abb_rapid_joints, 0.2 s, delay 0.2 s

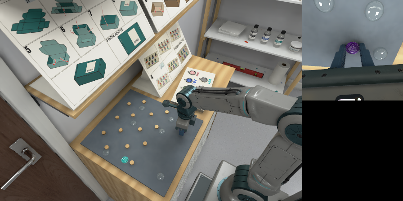R joints -6 -4 -20 127 -1 56 -25, 376 -77 20, 0 1 -100, 21 -98 -1, 29. Torso joints 335. Base. Camera 219 368 763, 38 -53 -76, -83 -56 -4
MoveAbsJ [-6.5,-3.6,-19.6,127.2,-1.1,56.4,-24.8], vmax, fine, tool0;
g_MoveTo 28.7;
Set_torso [335.0];
Set_base [0.0,0.0,0.0];

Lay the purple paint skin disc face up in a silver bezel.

MoveAbsJ [-6.0,-4.4,-20.1,124.9,-1.1,59.6,-25.9], vmax, fine, tool0;
g_MoveTo 22.8;
